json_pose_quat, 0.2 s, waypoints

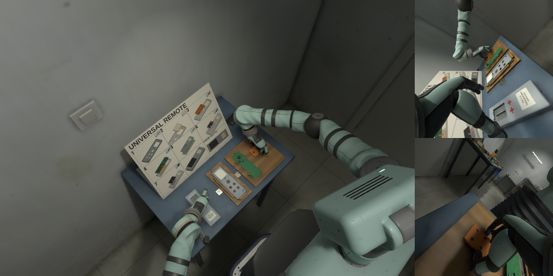R 460 -258 10, 0 0 -100, -100 5 0, 22, tips 13 15 91, 14 62 92, 5 36 55. L 433 111 81, 29 -10 -95, -31 93 -19, 81, tips 13 10 103, 18 -89 104, 3 -89 105. Base. Camera 165 281 1126, 39 -32 -86, -68 -73 -3
{"right": {"position": [0.460, -0.258, 0.010], "rotation": [0.001, 0.691, -0.723, -0.002], "gripper": 0.022, "thumb": [0.013, 0.015, 0.091], "index": [0.014, 0.062, 0.092], "middle": [0.005, 0.036, 0.055]}, "left": {"position": [0.433, 0.111, 0.081], "rotation": [0.137, -0.172, 0.973, -0.074], "gripper": 0.081, "thumb": [0.013, 0.010, 0.103], "index": [0.018, -0.089, 0.104], "middle": [0.003, -0.089, 0.105]}, "base": [0.000, 0.000, 0.000]}

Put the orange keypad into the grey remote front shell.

{"right": {"position": [0.460, -0.258, 0.022], "gripper": 0.007, "thumb": [0.013, 0.018, 0.090], "index": [0.014, 0.058, 0.091]}}
